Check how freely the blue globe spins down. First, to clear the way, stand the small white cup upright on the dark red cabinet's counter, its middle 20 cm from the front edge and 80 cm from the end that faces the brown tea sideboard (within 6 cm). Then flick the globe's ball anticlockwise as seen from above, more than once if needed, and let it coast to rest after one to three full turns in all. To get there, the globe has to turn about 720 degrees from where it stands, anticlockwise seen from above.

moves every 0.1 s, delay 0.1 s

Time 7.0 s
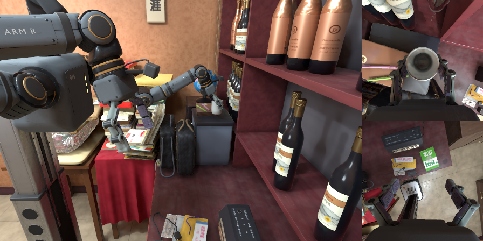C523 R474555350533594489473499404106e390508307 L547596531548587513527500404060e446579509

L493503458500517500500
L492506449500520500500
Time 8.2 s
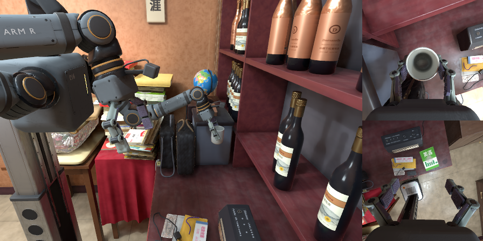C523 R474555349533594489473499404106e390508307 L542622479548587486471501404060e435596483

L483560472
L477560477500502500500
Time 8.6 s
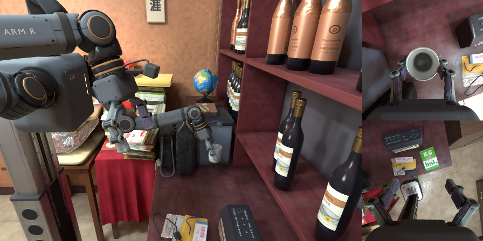C523 R474555349533594490473499404106e390508307 L537642470547587485469500405060e427601477

L461556489500504499500
L459551493499504500500
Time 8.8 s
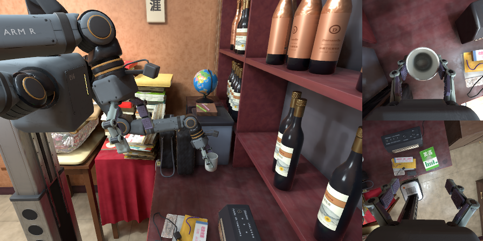C523 R474555349533594490473499404106e390508307 L531652467547587484467501406060e421605476

L460548495499504500500
L465542496500504500500
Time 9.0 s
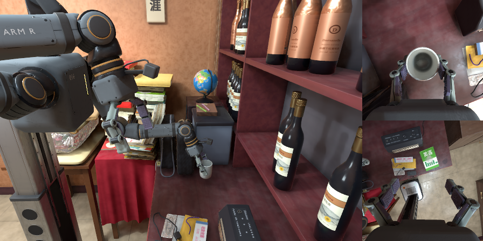C523 R474555349533594490473499404106e390508307 L524661465547586482465500406060e415607476

L470538497500504500500
L476533498
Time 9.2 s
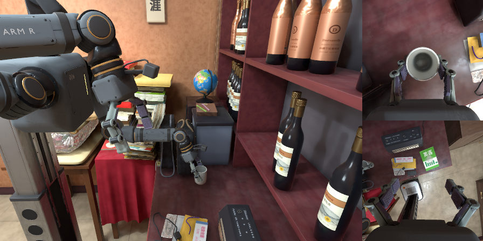C523 R474555349533594490473499404106e390508307 L519668465547586481463500407060e410609475

L482528499
L488522500500501500500
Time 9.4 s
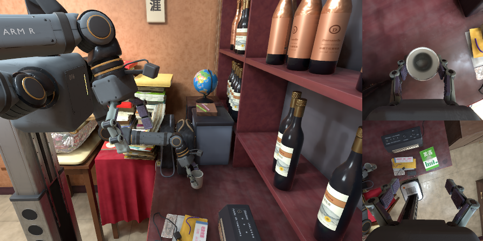C523 R474555349533594490473499404106e390508307 L515674464546587481461500408060e408609476

L492516500
L495509501
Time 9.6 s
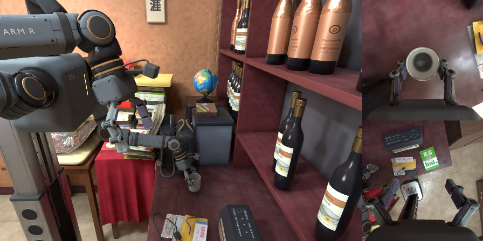C523 R474555349533594490473499404106e390508307 L513678464546587480460500408060e408610476

L497504501
hold
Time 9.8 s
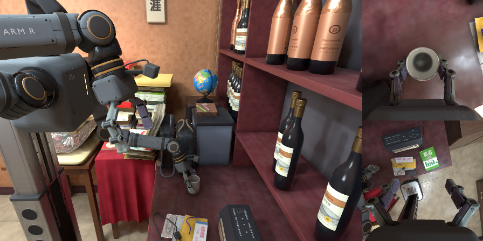C523 R474555349533594490473499404106e390508307 L513679464546587480460500408060e407610476

hold
L499500501500500501524
hold
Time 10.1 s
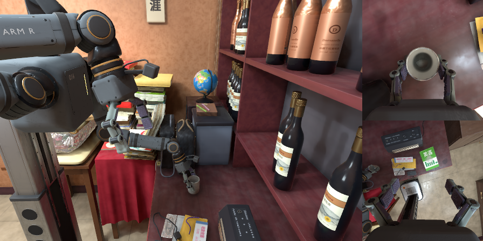C523 R474555349533594490473499404106e390508307 L513679464546586480460500408060e407610476

hold
hold
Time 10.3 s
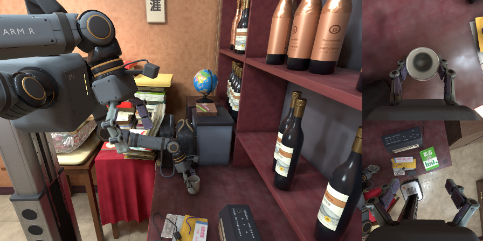C523 R474555349533594490473499404106e390508307 L513680464545587480460500408062e408610476

hold
hold
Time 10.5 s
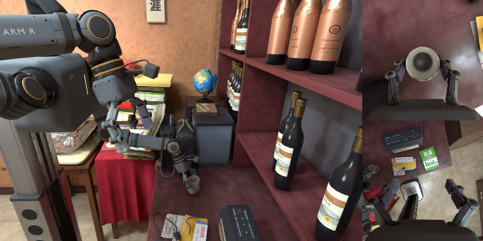C523 R474555349533594490473499404106e390508307 L513680464545587480460500408083e408610476

L500497500
L505490499
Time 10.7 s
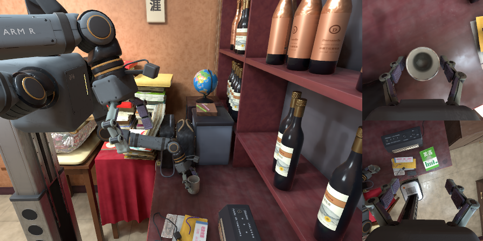C523 R474555349533594490473499404106e390508307 L513680464545587480460500408084e408610476

L511480497
L518468498500499499500
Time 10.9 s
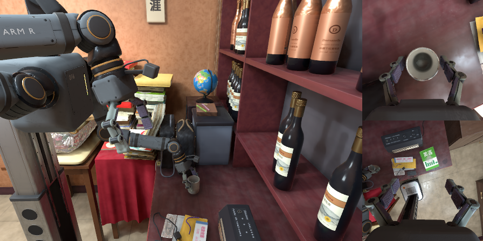C523 R474555349533594490473499404106e390508307 L514678464546587480460500408084e409609476

L522458500500498499500
L527448505500497500500
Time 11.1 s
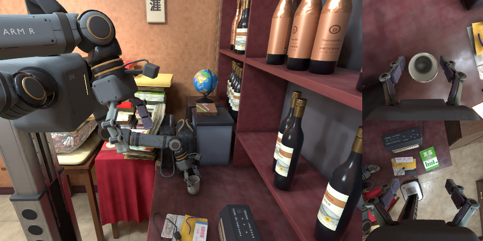C523 R474555349533594490473499404106e390508307 L517673463546587481461500408084e411608475

L528443509500495500500
L529439514500494500500
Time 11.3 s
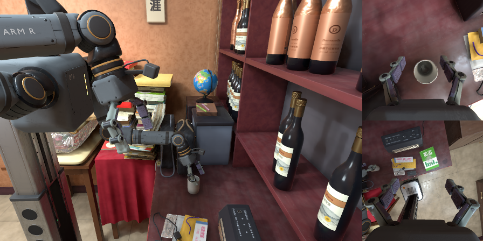C523 R474555349533594490473499404106e390508307 L521664464546587482463500407084e415607475

L527438518500493500497
L524437523499493500500
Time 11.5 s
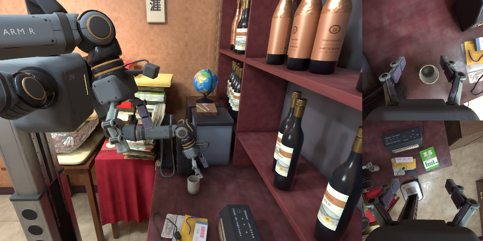C523 R474555349533594490473499404106e390508307 L526654466547587483466500406084e419606476

L521437527499492499493
L516438532499491498500
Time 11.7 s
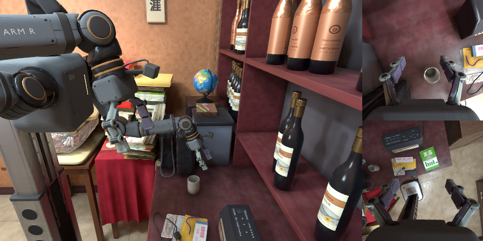C523 R474555349533594490473499404106e390508307 L530644470548586485470500405079e423604478

L511439536499490498492
L506440540498489497500
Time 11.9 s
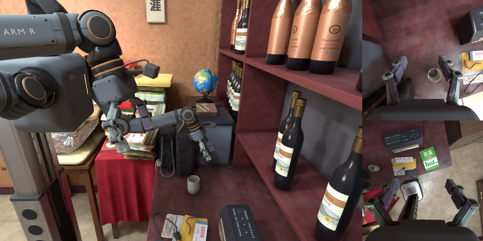C523 R474555349533594490473499404106e390508307 L533634475550586487475500403076e426602481

L501442542498489497487
L497444545498488496500
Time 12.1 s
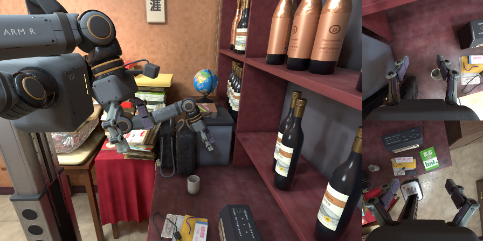C523 R474555349533594490473499404106e390508307 L534624482552585489482499402068e428601486

L493447548497488496485
L490449550497487496500
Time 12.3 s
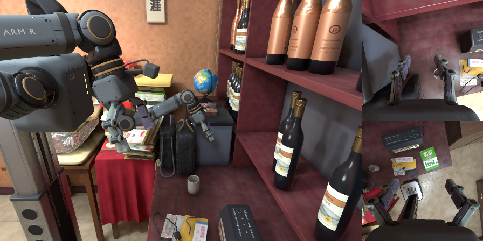C523 R474555349533594490473499404106e390508307 L534615489554584492488498401058e428600492

L488451552497486496486
L486453553497486495500
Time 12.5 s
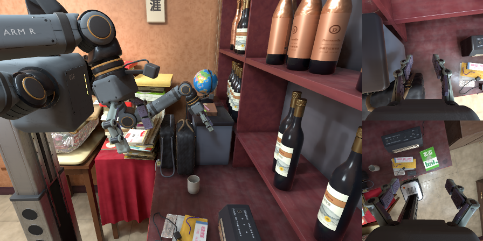C523 R474555349533594490473499404106e390508307 L532606497557582495496496400047e428599500

L486454554497485495487
L486456556497484495500
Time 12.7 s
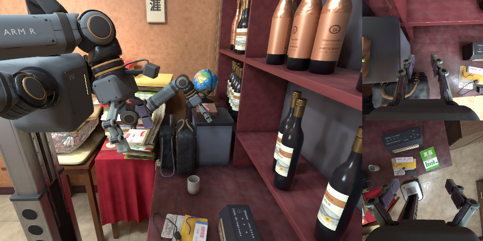C523 R474555349533594490473499404106e390509307 L530598506560580498504495400038e427596509

L486457557497483495489
L486459558497481495500
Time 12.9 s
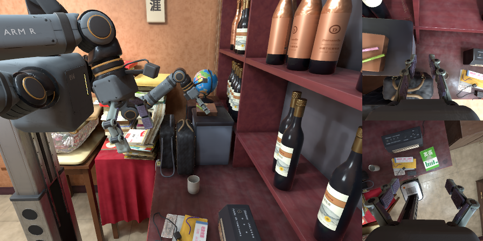C523 R474555350533594490473499404106e390508307 L528591515562579502513493401029e426593518

L486460559496480495492
L487462560496479495500
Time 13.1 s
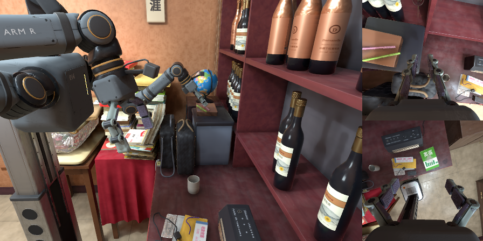C523 R474555350533594490473499404106e390508307 L525584525564577508523490403022e423588527

L487463561496479495493
L487465562497478495500
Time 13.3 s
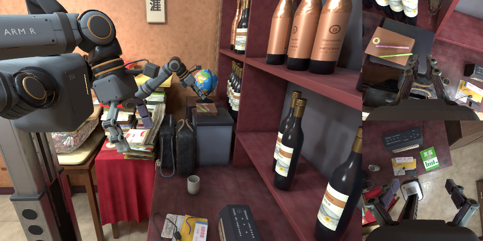C523 R474555350533594490473499404106e390508307 L523578535564575513535487407016e421582535

L487467562497477495496
L488470563497477495500
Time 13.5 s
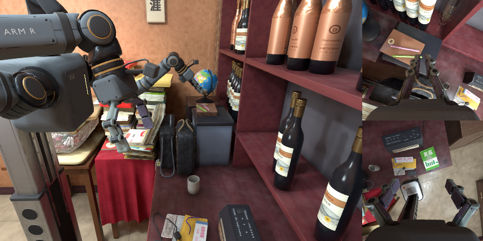C523 R474555350533594490473499404106e390508307 L521572545564574520546484412010e418576540

L490473563497477494500
L492476564498477493500
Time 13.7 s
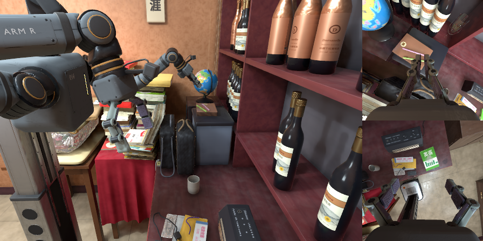C523 R474555350533594490473499404106e390508307 L520568555563573527556481420007e416572544

L494479563499478492492
L496484561500479492500
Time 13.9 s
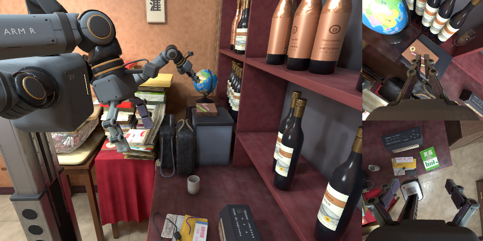C523 R474555350533594490473499404106e390508307 L519564566562571534565477428006e415568547

L498488559501480492500
L499493553501482492500
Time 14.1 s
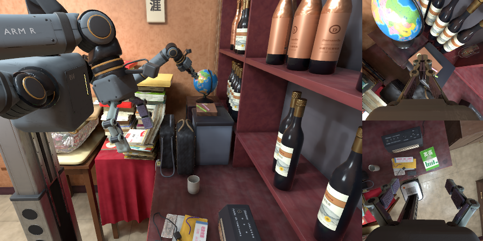C523 R474554350533594490473499404106e390508307 L518561576561568541572473436000e416566547

L501497547502484492500
L502500540502487493500
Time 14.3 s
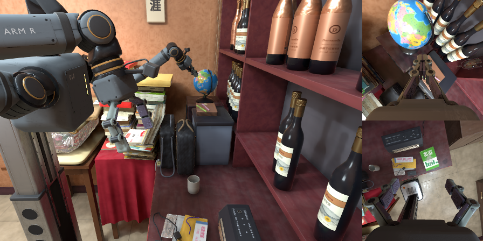C523 R474555350533594490473499404106e390508307 L518560585559565547577470444000e416566547

L503501532503489494500
L502501520
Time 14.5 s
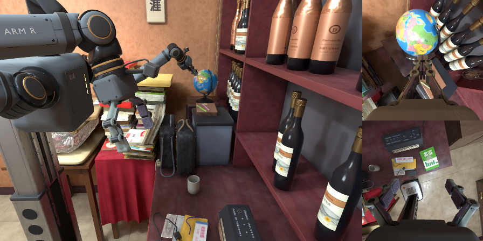C523 R474555350533594489473499404106e390508307 L519560592558563552580468450000e417566547

hold
hold
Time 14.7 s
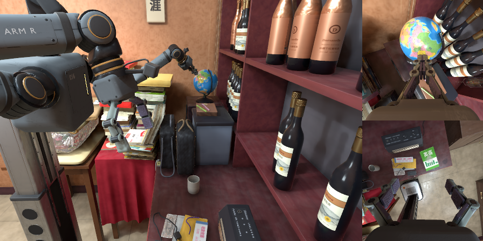C523 R474554350533594489473499404106e390508307 L519560596557561555581466452000e418566546

L499499499
hold
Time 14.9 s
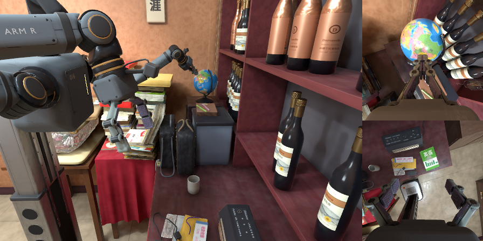C523 R474555350533594489473499404106e390508307 L519561596557560555581466453000e418566546

hold
hold
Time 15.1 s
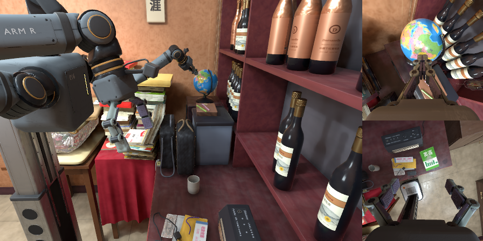C523 R474555350533594489473499404106e390508307 L519561596557560556581467452000e418566546

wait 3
L491493513503496500500
L485486530507492500500
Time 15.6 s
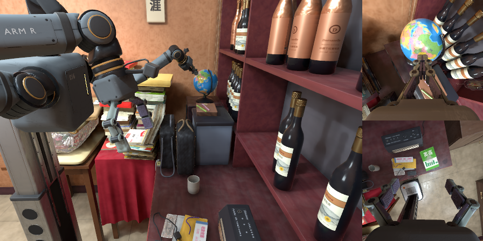C523 R474555350533594489473499404106e390508307 L519560597557560556582467453000e418566546

L485483549511489500500
L485485559513487500500
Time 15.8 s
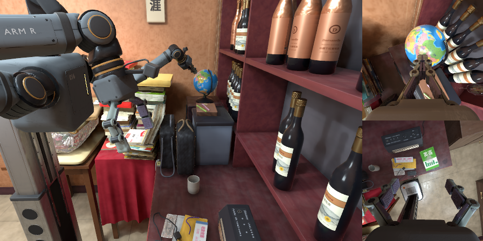C523 R474555350533594489473499404106e390508307 L516557604553557563584469456000e418565547

L485483558514487500500
L483483547513488500500
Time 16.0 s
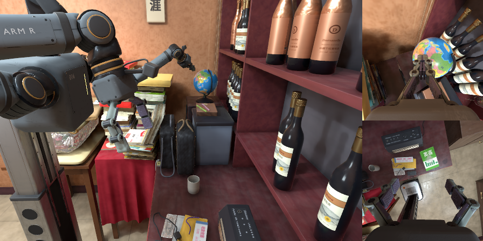C523 R474554350533594489473499404106e390508307 L514555615548552571588473460000e420564546

L487484529510492500500
L495495509504497500500
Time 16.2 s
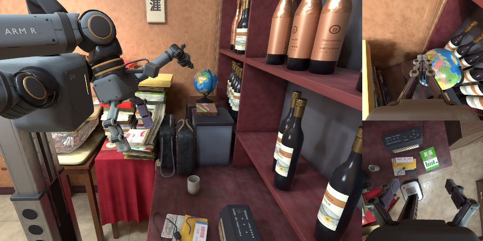C523 R474555350533594489473499404106e390508307 L512553621544548576590475464000e421563546

L522520469491509499500
L545544428479521499500
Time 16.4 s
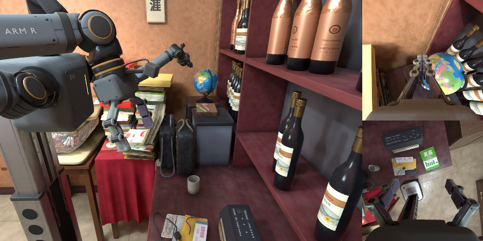C523 R473554350533594489473499404106e390508307 L513554620545549575589474463000e422563546

L555558393470529500500
L551550381469531500500
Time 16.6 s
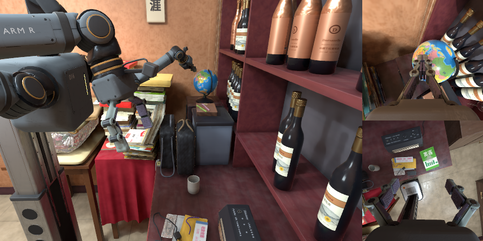C523 R473554350533594489473498404106e390508307 L523563604556558559583467454000e424567543

L532533408476523500500
hold
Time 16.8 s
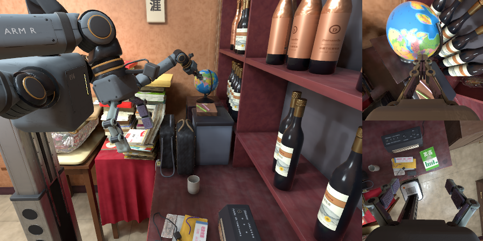C523 R474555350533594489473498404106e390508307 L530571586564566540575460447000e425570540

L503504480494506500500
hold
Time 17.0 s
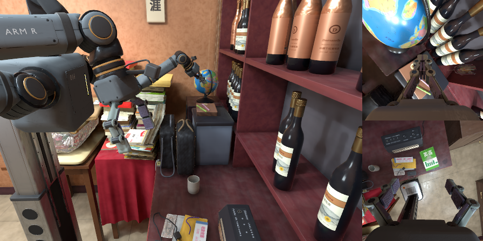C523 R474555350533594489473499404106e390508307 L531572581565568534573457446000e425571540

hold
hold
